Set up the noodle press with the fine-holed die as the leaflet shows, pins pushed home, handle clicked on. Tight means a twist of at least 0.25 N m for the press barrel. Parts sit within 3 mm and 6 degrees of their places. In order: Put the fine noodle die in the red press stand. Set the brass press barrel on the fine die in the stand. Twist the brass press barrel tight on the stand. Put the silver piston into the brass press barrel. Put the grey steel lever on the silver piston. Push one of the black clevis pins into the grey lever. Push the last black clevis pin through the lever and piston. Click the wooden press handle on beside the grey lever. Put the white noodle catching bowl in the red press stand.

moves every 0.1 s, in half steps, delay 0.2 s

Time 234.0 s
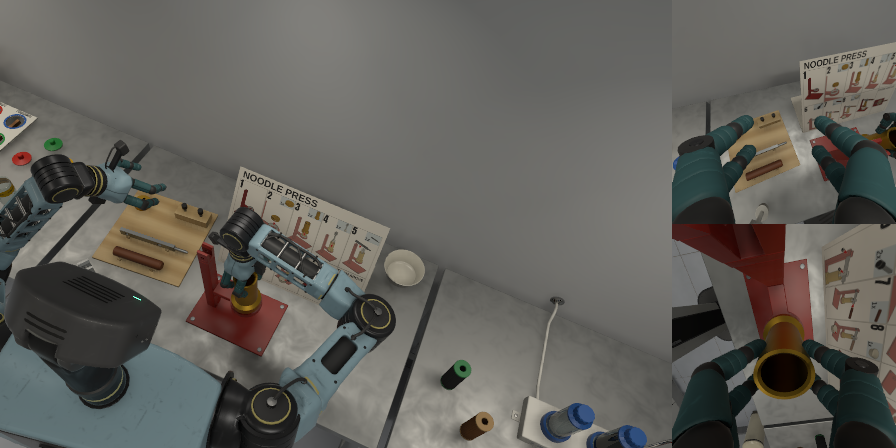C556 R483763384501600500569500572035t520475630i519526630m481527630r481473630e545722342 L426723419544571555578500438062t519539631i519461631m481460631r481540631e353739368

R500498500501636502500
R499498498500600500500
hold
hold
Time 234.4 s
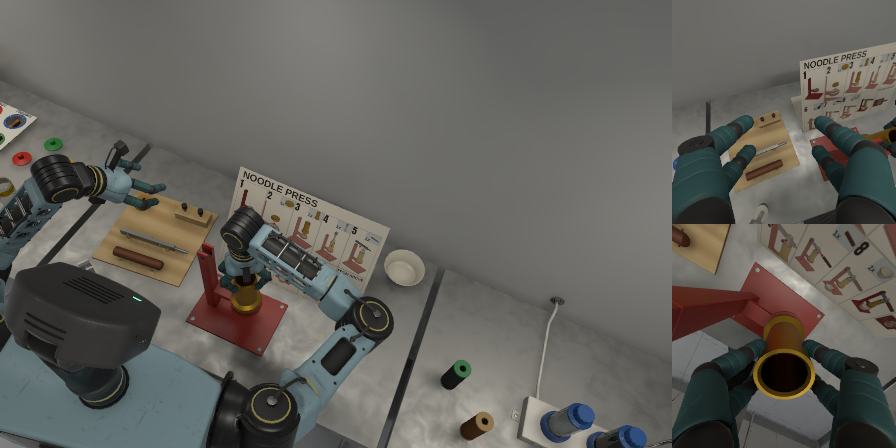C556 R483763384500600500600500504035t520475630i519526630m481527630r481473630e544723341 L426723419544571555578500438062t519539631i519461631m481460631r481540631e353739368

hold
hold
hold
Rt499520493i501468486m501467486r501533486
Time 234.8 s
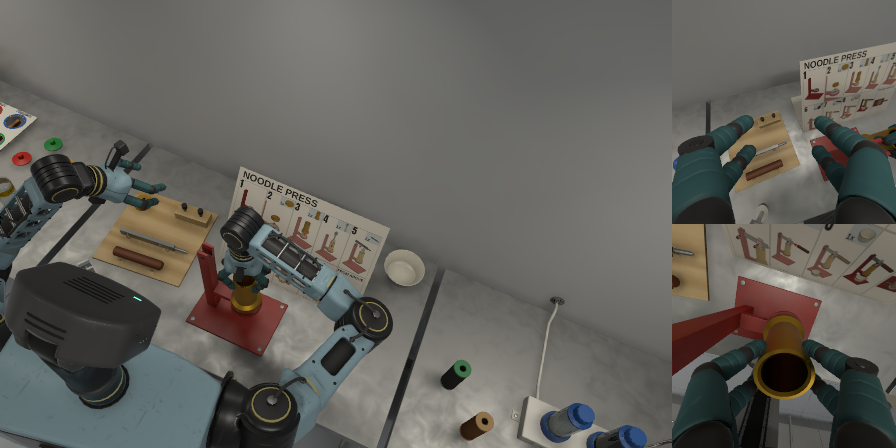C556 R483763384500600499599500487036t520475630i519527630m481528630r481473630e544724342 L426723420544571555578500438062t519539631i519461631m481460631r481540631e353739368

Rt500507498i500488497m500488497r500512497
Rt500499500i500501500m500501500r500499500
Rt500497500i500503500m500503500r500497500
Rt500495500i500504500m500504500r500495500
Rt499492501i500506500m500506500r500494500
Ri500506500m500506500r500494500
Ri500504501m500503501r500496501
